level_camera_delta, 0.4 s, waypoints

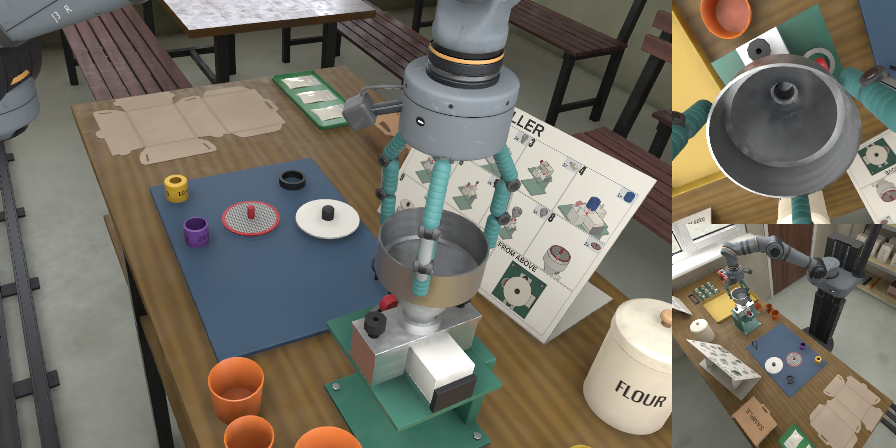R 129 410 507, 2 100 0, -68 2 73, 115. Base. Camera 710, 4 60 80, 100 -7 0

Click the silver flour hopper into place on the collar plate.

R499516500500500500491 B500500500
